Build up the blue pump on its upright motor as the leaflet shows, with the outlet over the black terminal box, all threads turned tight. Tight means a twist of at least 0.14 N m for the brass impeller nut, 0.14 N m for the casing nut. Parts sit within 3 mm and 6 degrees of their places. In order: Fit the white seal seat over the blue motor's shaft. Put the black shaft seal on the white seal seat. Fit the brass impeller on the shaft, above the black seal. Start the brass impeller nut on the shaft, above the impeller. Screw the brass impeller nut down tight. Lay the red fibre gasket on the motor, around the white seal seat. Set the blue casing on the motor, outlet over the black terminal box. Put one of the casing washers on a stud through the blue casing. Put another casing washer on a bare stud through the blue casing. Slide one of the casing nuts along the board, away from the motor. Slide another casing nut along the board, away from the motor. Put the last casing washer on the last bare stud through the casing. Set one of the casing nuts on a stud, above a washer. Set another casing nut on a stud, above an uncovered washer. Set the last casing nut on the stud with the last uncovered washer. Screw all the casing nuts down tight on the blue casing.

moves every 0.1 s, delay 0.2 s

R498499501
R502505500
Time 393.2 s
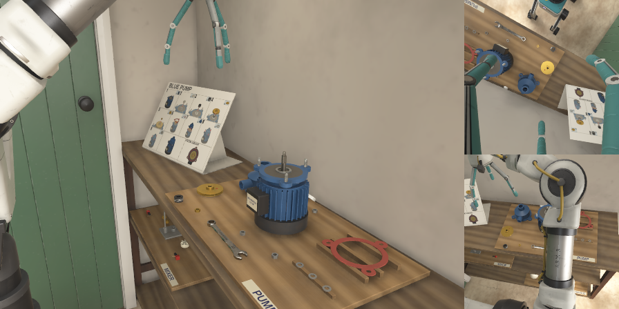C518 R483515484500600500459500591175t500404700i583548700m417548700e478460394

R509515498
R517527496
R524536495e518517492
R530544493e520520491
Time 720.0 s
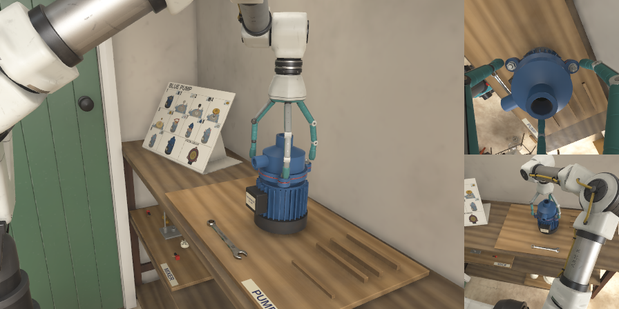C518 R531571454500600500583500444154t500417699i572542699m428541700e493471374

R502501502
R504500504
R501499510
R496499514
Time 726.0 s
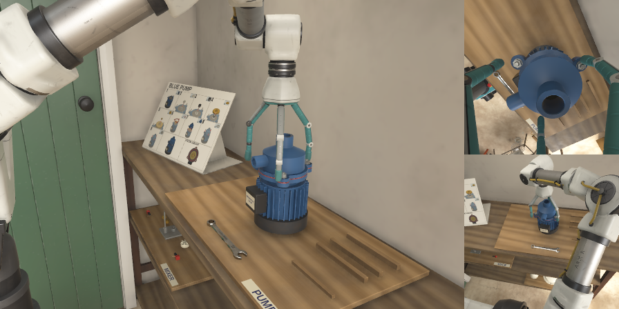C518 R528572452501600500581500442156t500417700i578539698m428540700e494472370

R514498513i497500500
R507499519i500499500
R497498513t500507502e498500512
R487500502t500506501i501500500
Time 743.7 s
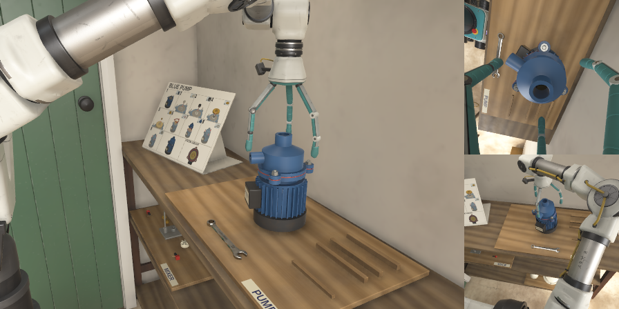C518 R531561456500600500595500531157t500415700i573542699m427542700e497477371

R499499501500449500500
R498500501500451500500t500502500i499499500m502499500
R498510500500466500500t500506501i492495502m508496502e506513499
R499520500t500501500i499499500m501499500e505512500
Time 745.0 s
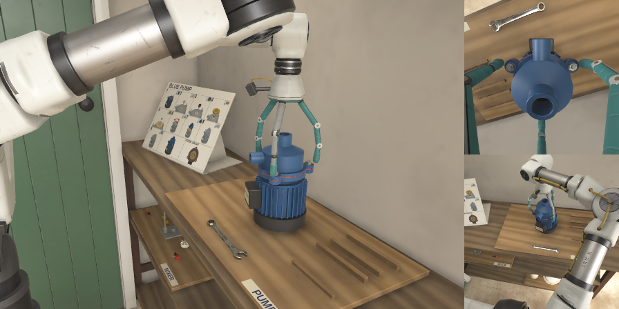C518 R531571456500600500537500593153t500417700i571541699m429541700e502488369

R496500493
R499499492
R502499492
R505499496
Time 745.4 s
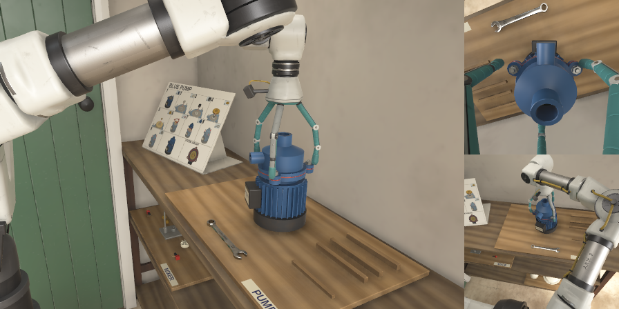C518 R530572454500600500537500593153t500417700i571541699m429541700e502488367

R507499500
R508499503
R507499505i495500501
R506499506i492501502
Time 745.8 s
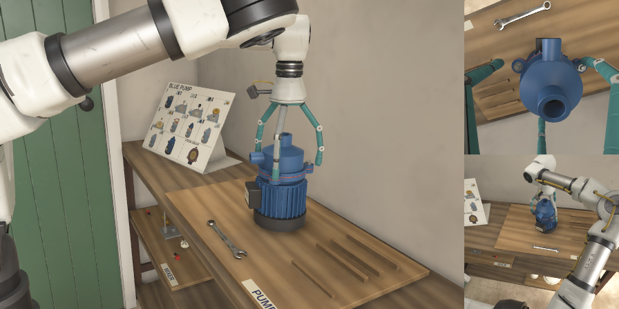C518 R532572453500600500536500593156t500417700i577541698m429541700e502488365

R505499508i490502502
R504499509i488502503e499500511
R503499509i486502503
R498499509i491499502
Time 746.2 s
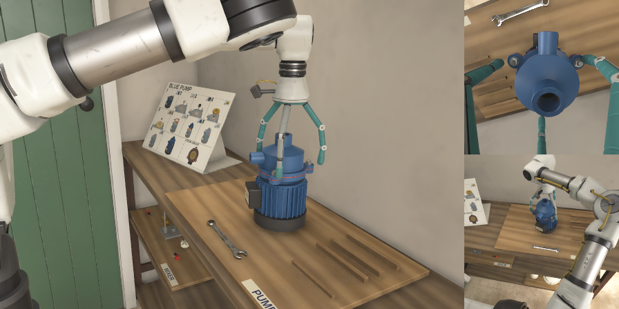C518 R534572455500600500536500593156t500417700i577543698m429541700e503489368

R495499509i497499500
R494499508i504499499
R493499508i506499499
R491498507t500502500i505500499
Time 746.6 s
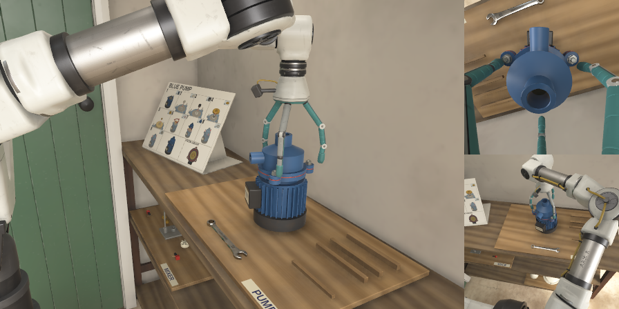C518 R534572458500600500537500593150t500416699i566542701m429541700e502489371

R489498507500501500500t500504501
R488498505t500507502
R487498504t500509502
R487498503t500511503
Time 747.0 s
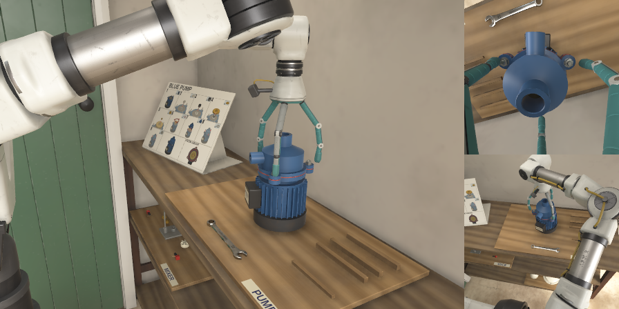C518 R532572459500600500536500593157t500411698i571542700m429541700e502489373

R490499500t500510502
R492499497
R493499494
R493499492t500500499
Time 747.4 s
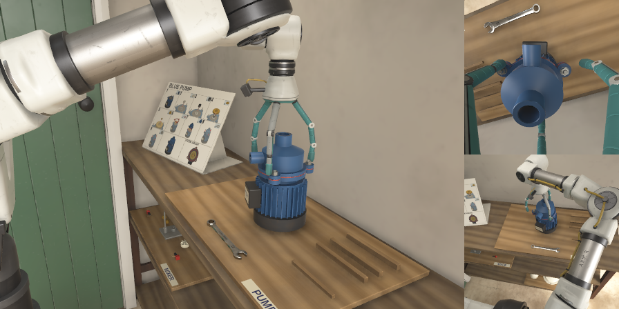C518 R528572460500600500537500593150t500421700i572542700m429541700e502488372

R495499491t500496499
R497499491t500495499m500498500
R499498491t500496500
R501498490m500492501e500498493
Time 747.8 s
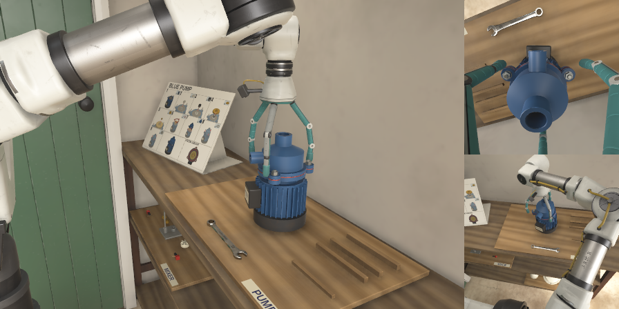C518 R527572457500600500537500593153t500420700i572542700m428547699e502488369

R503498490m501490501
R504499490m502489502
R505499493m503487502
R505500503m505488502
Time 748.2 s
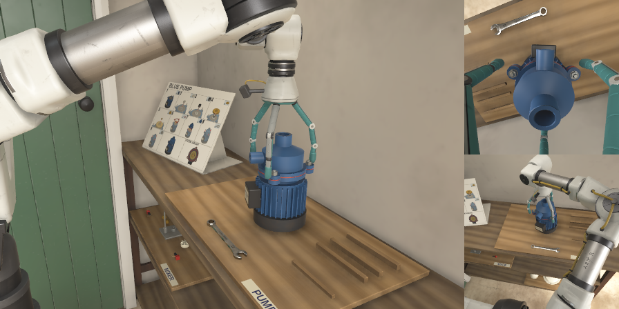C518 R528571454500600501536499593157t500417700i572542700m426550698e502487366

R506499512m502497501
R503499513m500503500
Rm499506500
Rm499505499
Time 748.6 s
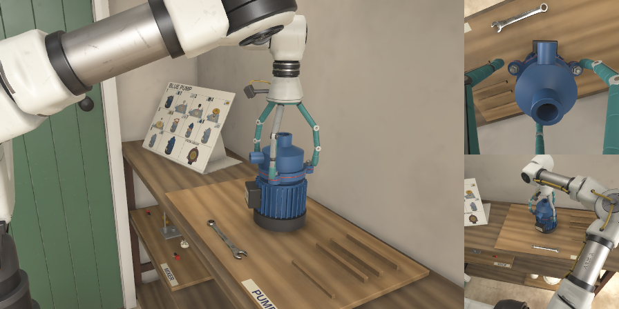C518 R530572455500600500537500593151t500417700i572542700m429536700e502488367

hold
hold
R499499503500501500500
R498499505
R495499507500501500500m500499500
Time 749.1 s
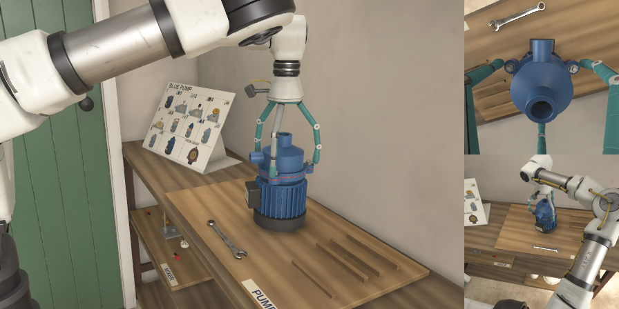C518 R530572456500600500537500593154t500417700i572542700m428542699e502488369

R492499507
R490499504
R489499501
R491499497
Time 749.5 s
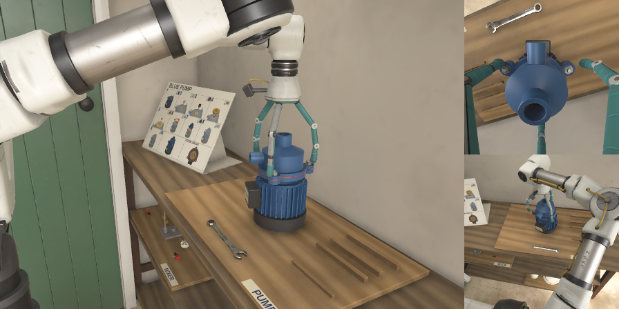C518 R529572458500600500538500592153t500417700i572542700m428541699e502488371

R493499493
R496499491m502499501
R498498490m504496502
R501498490m505493502
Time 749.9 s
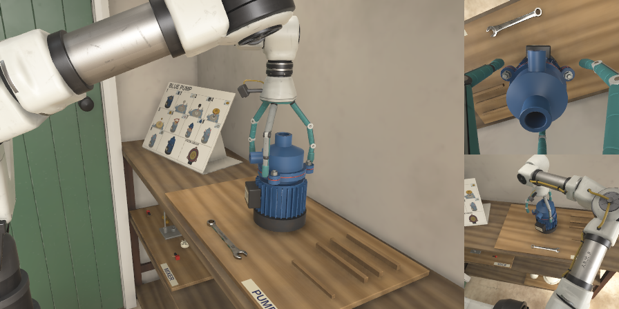C518 R527572457500600500538500593157t500417700i572542700m425546698e502487369

R502499490m505490502e500499493
R504499490m505488502
R505499491m506487503
R507499493m506485503
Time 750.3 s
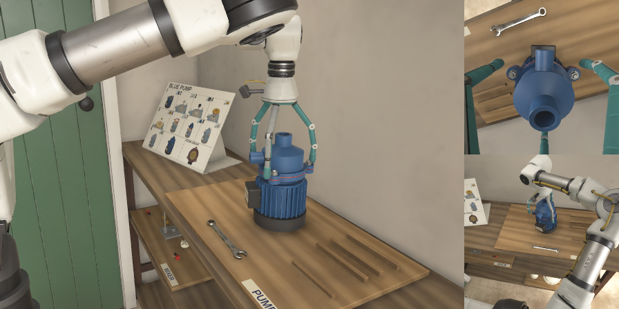C518 R527572454500600501537499593158t500417700i572542700m426551698e502487366

R508499497m505491502
R508499500m499500500
R508499502m497505499
R508499504m497506499
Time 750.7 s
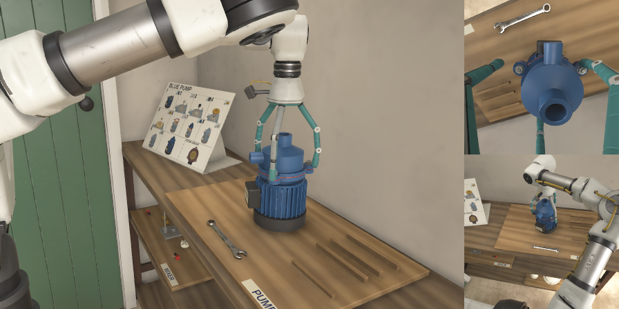C518 R530572452500600500538500592150t500417700i573541699m432535701e502487365

R508499506i496502501
R507498509i494504501
R506498510i493505501
R505499511i493506501
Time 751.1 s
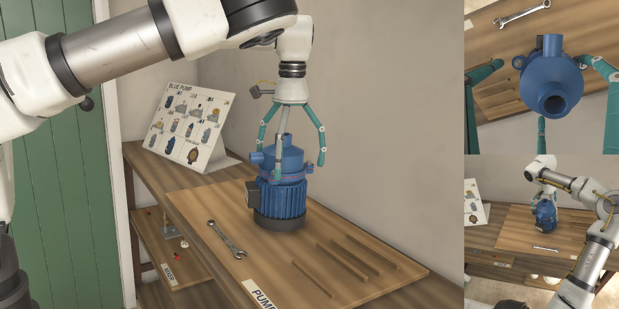C518 R533572453500600500537500593154t500417700i578535699m429541700e502489366

R504499512i492510501
R502499512i491514501
R500499513i491518500
R496499510i491510500
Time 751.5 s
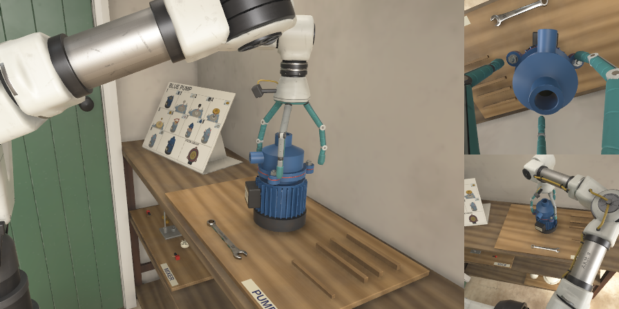C518 R534572456499600500536500593154t500417700i579530699m429541700e502490370

R492498508i501500500
R490498506i503496500e499498505
R488499506e498496503
R485498506t500502500i501498500
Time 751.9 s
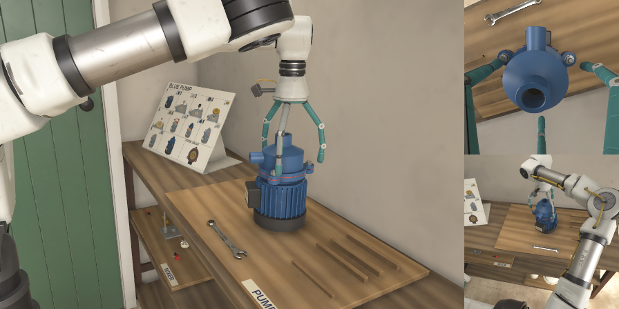C518 R534572459500600500538500593153t500416699i570544700m429541700e502490373

R484498504500502500500
R482499503
R484499500
R491498495
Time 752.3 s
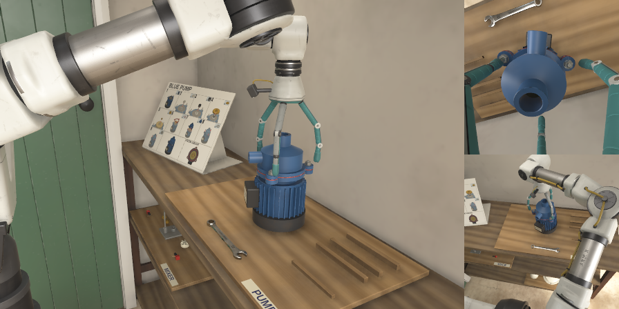C518 R532572459501600500536500593153t500416699i571541700m429541700e501488373

R498498490
R500499492
hold
R501500498
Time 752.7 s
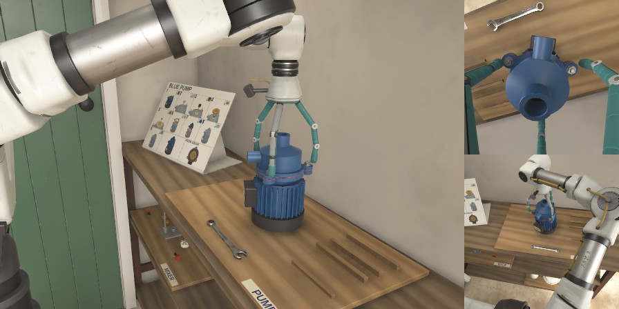C518 R530572457500600500537500593152t500417699i571541700m429541700e502488371

hold
hold
hold
hold
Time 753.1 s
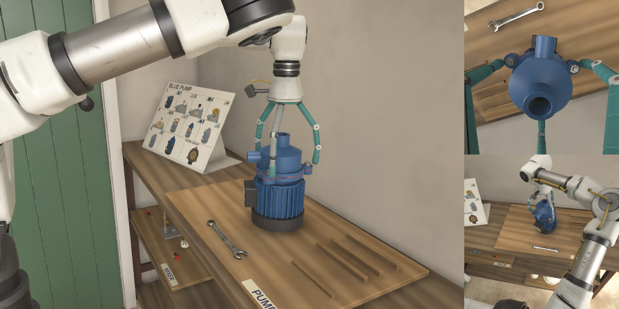C518 R530572456500600500538500592152t500417699i571541700m429541700e502488369

R499490501t500494500i505503500m495503499
R499480501
R499466501i504502500m496503500
R498457500t500499500e493483503
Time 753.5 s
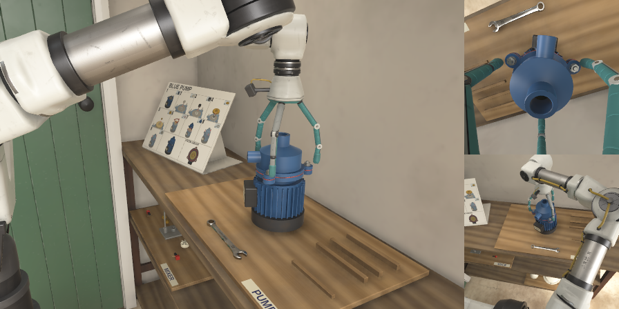C518 R531570456500600500539500592160t500413699i575543700m426543699e502488369

R495445499e489476501
R489438496e487472499
R478436491
R468441485
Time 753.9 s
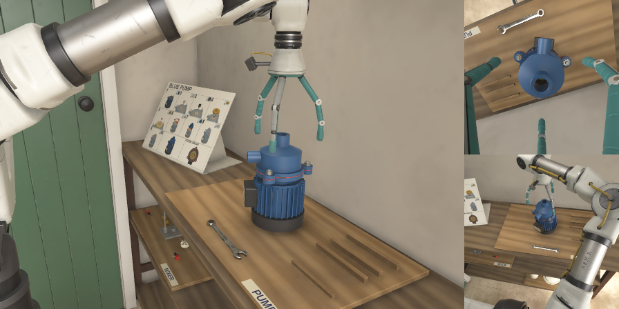C518 R530554456500600500539500592165t500411699i577544700m423545700e499481369

R462453481
R461465481e489481477
R466478484e491485480
R473486488
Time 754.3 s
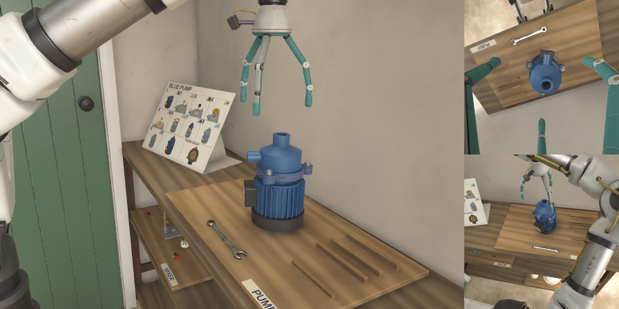C518 R519534451501600500538499592165t500411699i577544700m423545700e494471363

R483492493
hold
hold
hold
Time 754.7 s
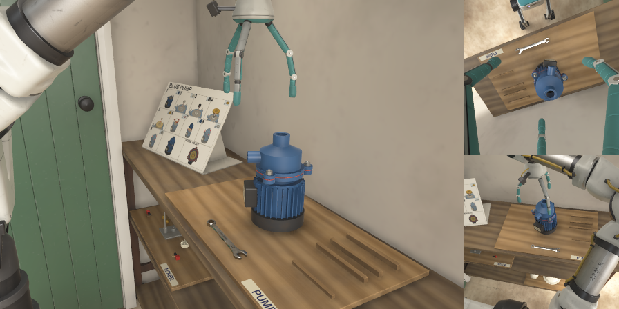C518 R511529446500600500538500592165t500411699i577544700m423545700e491466357

hold
hold
hold
hold
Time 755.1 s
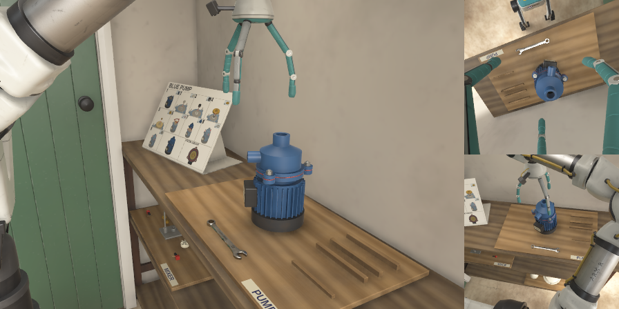C518 R510529446500600500538500592165t500411699i577544700m423545700e491466357

hold
hold
hold
hold
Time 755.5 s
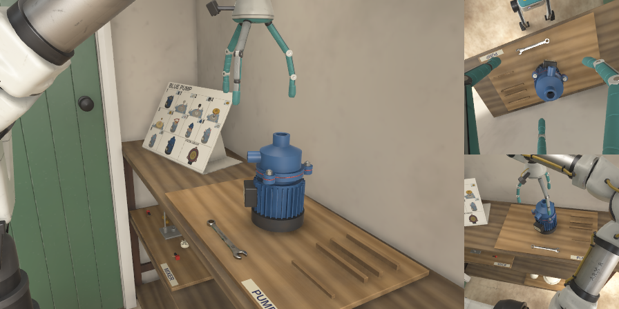C518 R511529446500600500538500592165t500411699i577544700m423545700e491466357

hold
hold
hold
hold
